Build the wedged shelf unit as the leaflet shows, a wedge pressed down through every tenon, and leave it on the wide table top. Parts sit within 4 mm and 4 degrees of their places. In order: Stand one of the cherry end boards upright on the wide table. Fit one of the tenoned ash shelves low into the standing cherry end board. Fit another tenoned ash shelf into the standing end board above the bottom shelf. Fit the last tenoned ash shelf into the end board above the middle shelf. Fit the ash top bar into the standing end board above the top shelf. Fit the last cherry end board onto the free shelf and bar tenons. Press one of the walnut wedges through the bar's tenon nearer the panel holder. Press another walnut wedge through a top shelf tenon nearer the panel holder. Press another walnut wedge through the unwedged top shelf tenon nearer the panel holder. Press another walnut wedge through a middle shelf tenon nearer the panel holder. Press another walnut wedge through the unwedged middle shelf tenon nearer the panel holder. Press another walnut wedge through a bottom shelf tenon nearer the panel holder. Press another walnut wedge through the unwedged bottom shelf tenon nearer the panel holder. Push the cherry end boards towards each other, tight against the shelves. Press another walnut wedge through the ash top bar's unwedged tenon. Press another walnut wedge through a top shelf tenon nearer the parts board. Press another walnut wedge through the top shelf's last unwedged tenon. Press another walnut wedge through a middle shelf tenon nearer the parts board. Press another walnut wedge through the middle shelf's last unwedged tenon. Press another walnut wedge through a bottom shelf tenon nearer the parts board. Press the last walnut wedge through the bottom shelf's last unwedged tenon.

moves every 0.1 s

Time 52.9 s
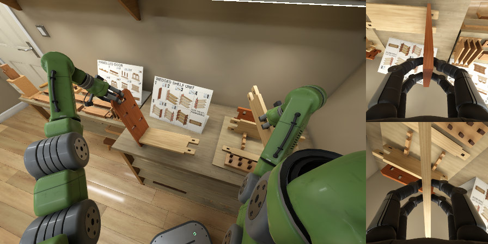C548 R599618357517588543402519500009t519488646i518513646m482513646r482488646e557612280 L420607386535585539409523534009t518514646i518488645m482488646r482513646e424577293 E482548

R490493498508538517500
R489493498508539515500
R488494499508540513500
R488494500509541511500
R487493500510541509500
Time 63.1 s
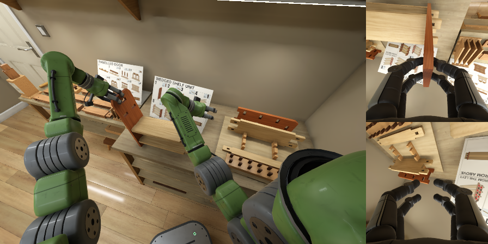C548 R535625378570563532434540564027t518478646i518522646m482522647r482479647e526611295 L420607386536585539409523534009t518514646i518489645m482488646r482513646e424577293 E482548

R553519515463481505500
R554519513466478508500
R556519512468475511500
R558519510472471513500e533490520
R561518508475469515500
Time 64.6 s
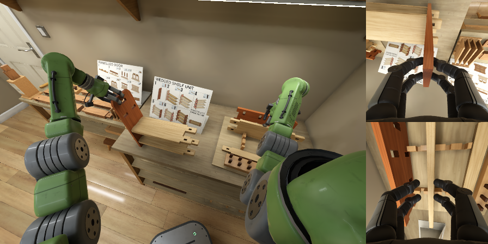C548 R623647384505599513464514408027t518478646i518522646m482522647r482479647e578601313 L420608386535585539409522534009t518514646i518489645m482488646r482513646e423577293 E482548

hold
R498499500500500500500
hold
hold
Lt501473485i499537475m499537476r499462475
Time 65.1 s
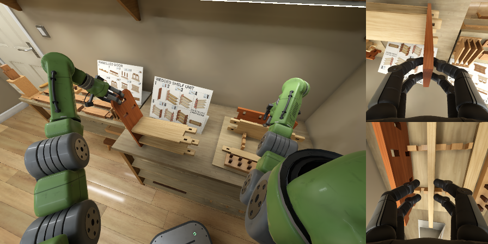C548 R623647384505599513464514408027t518478646i518522646m482522647r482479647e578601312 L420608386535585539409522534009t518514646i518489645m482488646r482513646e424577293 E482548

hold
R498499499
R497499499
hold
hold
hold
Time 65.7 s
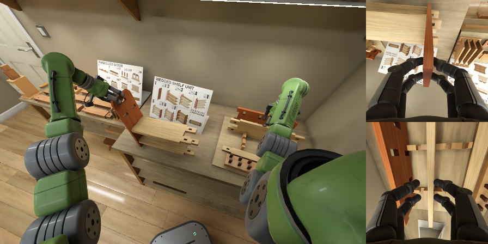C548 R622647384505599513464514408027t518478646i518522646m482522647r482479647e578601312 L420608386535585539409522534009t519514646i518488645m482488646r482513646e424577293 E482548

R499503499
R499507497501500499500
R499513496
R499516496501500499500
R500517497501500499500
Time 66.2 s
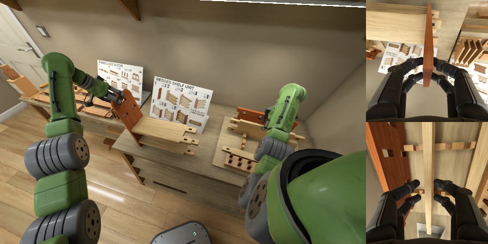C548 R622653382506599514464515408027t518478646i518522646m482522647r482479647e577605310 L420608386535585539409522534009t519514646i518488645m482488646r482513646e424577293 E482548

R500515499
R499511499
R499507499
R499504500
hold
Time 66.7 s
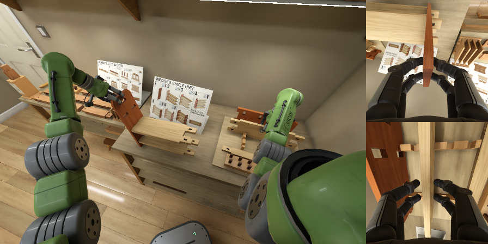C548 R622658382506599515464516408027t518478646i518522646m482522647r482479647e577608309 L420608386535585539409522534009t519514646i518488645m482488646r482513646e424577293 E482548

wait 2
Rt500505500i500496500m500495500r500505500
hold
Ri500496500m500495500r500505500
Rt500505500i500496500m500495500r500505500
Rt500505500i500496500m500495500r500505500
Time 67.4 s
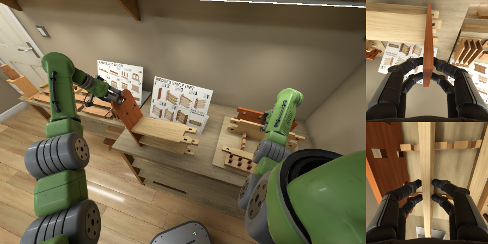C548 R622658382506599515464516408018t518483646i518518646m482517647r482483647e577608309 L420608386535585539409522534009t519514646i518488645m482488646r482513646e424577293 E482548

Rt500505500i500496500m500495500r500505500
Rt501500500i500501500m500499500r500503500
Rt500510495i500485494m500484493r500515493
Rt500520489i500471484m500469483r500529483
Rt500528484i500461476m500459474r500539474
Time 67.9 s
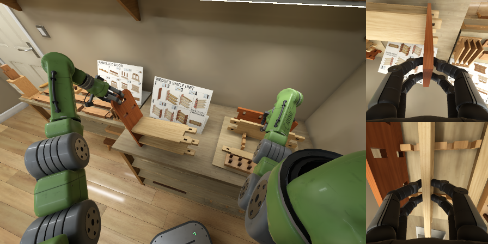C548 R622658382506599515464516408010t518488646i518514645m482514646r482488646e577608309 L420608386535585539409522534009t519514646i518488645m482488646r482513646e424577293 E482548

R499496499m500461475
R499491499t500526485
R499482500501501500500i500464478r500537476 L499508499499500499500
R498472500502501500500 L498508499
R494463496506500498500 L498508500
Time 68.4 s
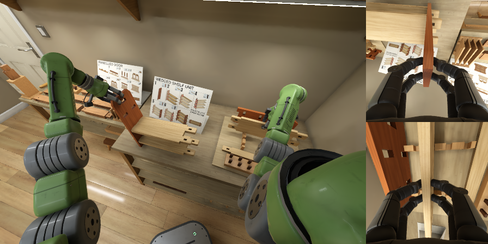C548 R622650382506598516463518409009t518488645i518514645m482514646r482488646e577606309 L419608386536585539409523535009t519513646i518488645m482488646r482513646e423577293 E482548

R488458489512501496500 L498509500499500499500
R480457477514501495500
R472456463515500494500 Lt500473485i500537476r500463476
R468459457513502496500
R470465459510507499500
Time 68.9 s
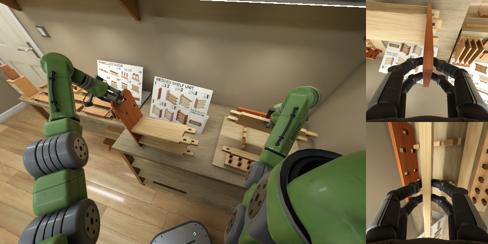C548 R610628367516590540463543418009t518489645i518514645m482514646r482488646e565614290 L419608386537585539409523535009t519513646i518488645m482487646r482513646e423577294 E482548

R477475470509516505500e482505474
R485485483508526512500
R490492492507534517500
R491494496507538519500e496494496
R490493497507538520500e497497498
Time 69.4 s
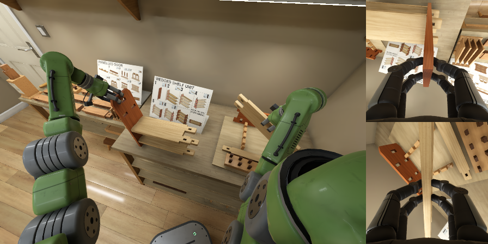C548 R603622360517588544417537459009t518489645i518514645m482514646r482488646e559613281 L419607386536585539409523535009t519513646i518488645m482487646r482513646e423576294 E482548

R489491497508538520500e497498499
R489491496508539519500e497499499
R487491495507539519500e497500499
R488489495508539518500e496500500
R492490495508540516500e496499500
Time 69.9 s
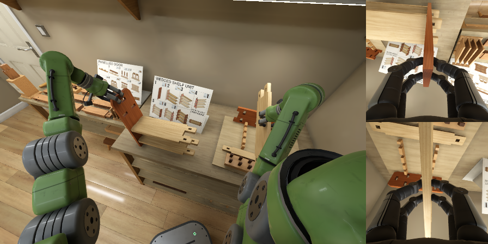C548 R598617358519588544405505531009t518489645i518514645m482514646r482488646e557612281 L419606387537585539409523535009t519513646i518488645m482487646r482513646e423576294 E482548

R495490496508541514500e495499500
R496489497509542512500
R492488497510542510500
R485486498512541509500
R476482501514538507500
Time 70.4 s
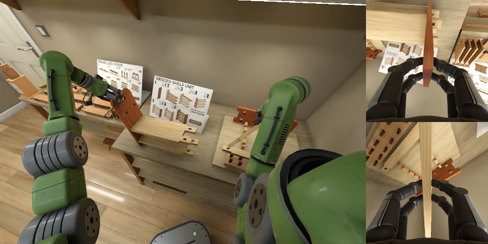C548 R594611357534585540454478586009t518489645i518514645m482514646r482488646e552610279 L419606386536585539409523535009t519513646i518488645m482487646r482513646e423576294 E482548

R467478505516534505500
R457477509517526503500
R445478514517516501500
R436480513515508499500
R431482507514504500500
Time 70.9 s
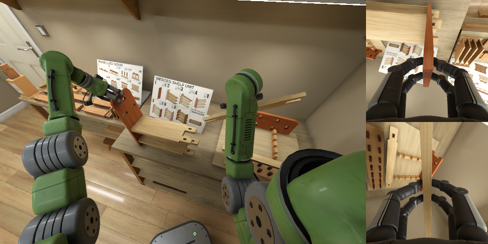C548 R567600363547574549486451586009t518489645i518514645m482514646r482489646e543609279 L420606386537585539409523535009t519513646i518488645m482487646r482513646e423576294 E482548

R429484497512502501500
R429485488511501501500t500524487i500463477m500461475
R434487482512501501500
R440489480513503502500
R447495485518505501500
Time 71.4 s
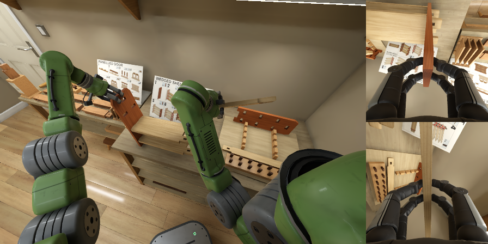C548 R535593356548563561491434575009t518489645i518514645m482514646r482489645e533610274 L420606387537585539409523535009t519513646i518488645m482487646r482513646e424576294 E482548

R454504496525507499500
R452512505530504497500
R444519507531498495500
R437523502529493493500
R434525495525490494500
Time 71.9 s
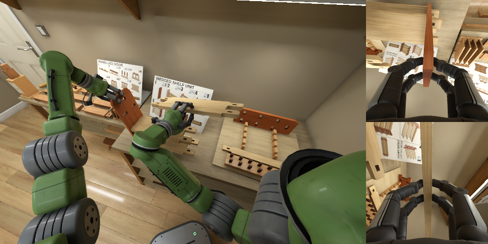C548 R502600357549519585486405529009t518489645i518514646m482514646r482489645e529622268 L420606386537585539409523535009t519513646i518488645m482487646r482513646e424576294 E482548

R436526491520489494500m500460474
R442525490516489495500
R453523494511492496500i500462476r500535478 L500508499
R466522501506495498500
R478517505
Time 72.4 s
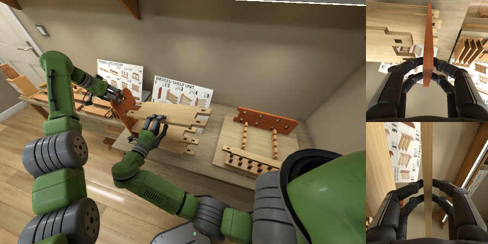C548 R475613355537497593479402506009t518489645i518514646m482514646r482489645e523628267 L420606387537585539409523535009t519513646i518488645m482487646r482513646e424576294 E482548

R488511505
R496505502
R500502501
R501500500
R501499500501500499500
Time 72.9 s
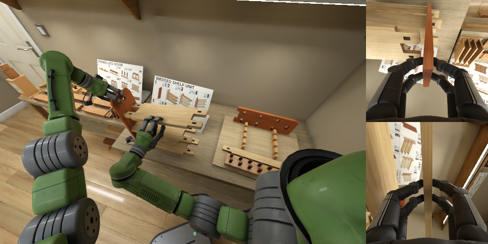C548 R473615356537498593479403506009t518489645i518514646m482514646r482489645e520628268 L420606387537585539409523535009t519513646i518488645m482487646r482513646e424576294 E482548

hold
hold
R499501502500500500500e498494501
R497503504
R495503506m501460472
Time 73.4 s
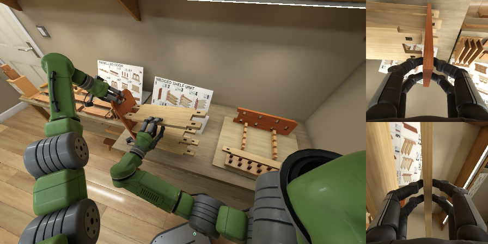C548 R472617357537498593478403506009t518489645i518514646m482514646r482489645e519628268 L420608387537585539409523535009t519513646i518488645m482487646r482513646e424577294 E482548

R493503505500501500500
R492502504
R492502504
R493501503
R495500502
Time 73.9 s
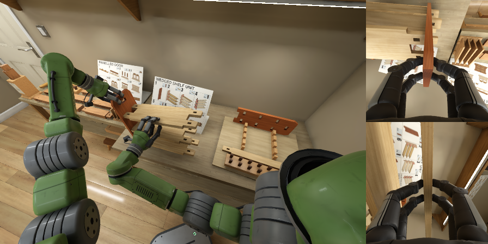C548 R468619359538498593478403507009t518489645i518514646m482514646r482489645e515627271 L420608387537585539409523535009t519513646i518488645m482488646r482513646e424577294 E482548

R498499501
R500499500
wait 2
Rt500523488i501462475r501535479
Lm500538475r500463477
R502500500
hold
R502499500
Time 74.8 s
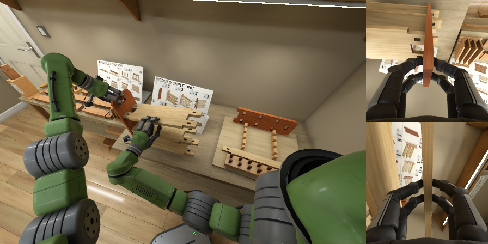C548 R468619359538498593478403507009t518489645i518514646m482514646r482489645e515627271 L420608387537585539409523535009t519513646i518488645m482488646r482513646e424577294 E482548

hold
hold
R496500501
R490501503
R485502506
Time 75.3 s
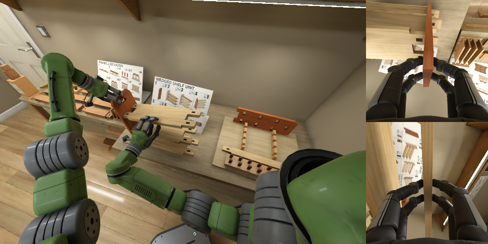C548 R466620360538498593478403507009t518489645i518514646m482514646r482489645e513627272 L420608387537585539409523535009t519513646i518488645m482488646r482513646e424577294 E482548

R482503507
R484503506
R487503505
R491503504501500501500i501461474r501534479
R494503502502500502500
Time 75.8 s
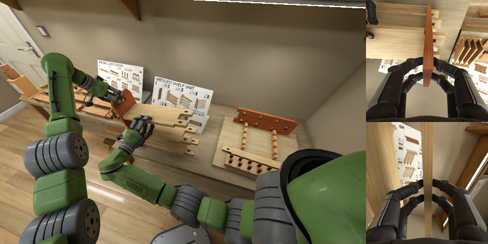C548 R459621363538498593479403507009t518489645i518514646m482514646r482489645e505624275 L420608386537585539409523535009t519513646i518488645m482488646r482513646e424577294 E482548

R498505501502500503500
R499506500502499504500i501461474m501459471r501534479
R499506500502499504500
R499505500502500503500
R499503500501500502500
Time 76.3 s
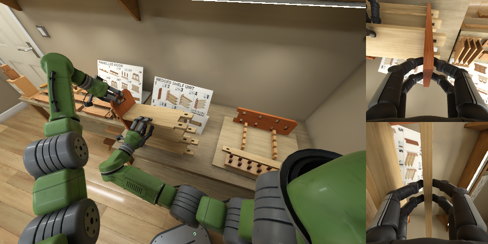C548 R458624363538498592485401504009t518489645i518514646m482514646r482489645e505625275 L419608387536585539409523535009t519514646i518489645m482488646r482513646e423577294 E482548

Rt500522489i501461474m501459472r501534480
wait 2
R498503501t500512495i501478490m501477489r501518492
Rt501500500i500499500m500499500r500501500
Rt500499500i500501500m500501500r500499500
Rt500498500i500501500r500498500
